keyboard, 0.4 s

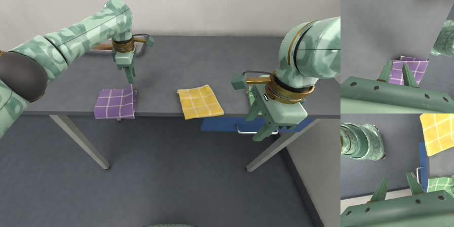R 215 329 215, -1 100 0, -1 0 100, 50. L -149 387 482, 0 100 1, 0 1 -100, 30. Base. Head 0 52. Camera 1324, 0 79 61, 100 0 0

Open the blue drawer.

B -39 -74 0.0
